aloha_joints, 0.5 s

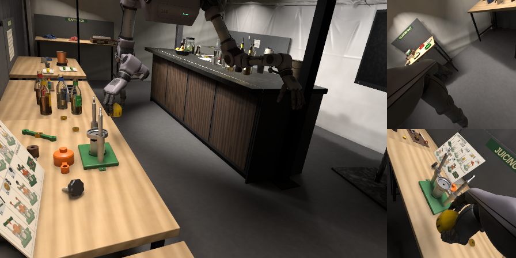R joints -16 3 105 -30 -71 63, 354 -371 153, 0 0 -100, 54 -84 0, 49, tips 15 14 124, 23 78 126, 5 78 125, -12 42 56, -28 39 51. L joints 21 21 79 22 -64 -4, 592 425 231, 0 0 -100, -100 0 0, 96, tips 15 12 123, 26 -105 124, 5 -106 125, -16 -106 122, -40 -102 103. Torso joints 664. Base. Camera 1578 -641 548, -82 46 -35, 45 89 11
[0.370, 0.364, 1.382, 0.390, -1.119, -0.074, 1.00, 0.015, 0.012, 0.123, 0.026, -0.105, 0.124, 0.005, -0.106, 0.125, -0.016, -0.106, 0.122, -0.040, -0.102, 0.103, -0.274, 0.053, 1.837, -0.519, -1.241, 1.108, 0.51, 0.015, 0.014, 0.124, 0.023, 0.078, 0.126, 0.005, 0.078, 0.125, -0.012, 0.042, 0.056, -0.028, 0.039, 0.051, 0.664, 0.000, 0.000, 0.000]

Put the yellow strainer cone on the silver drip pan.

[0.370, 0.364, 1.383, 0.391, -1.119, -0.074, 1.00, 0.015, 0.012, 0.123, 0.026, -0.105, 0.124, 0.005, -0.106, 0.125, -0.016, -0.106, 0.122, -0.040, -0.102, 0.103, 0.011, 0.177, 1.632, -0.269, -1.161, 0.786, 0.36, 0.016, 0.031, 0.122, 0.022, 0.068, 0.125, 0.005, 0.068, 0.123, -0.011, 0.041, 0.057, -0.027, 0.039, 0.052, 0.664, 0.000, 0.000, 0.000]
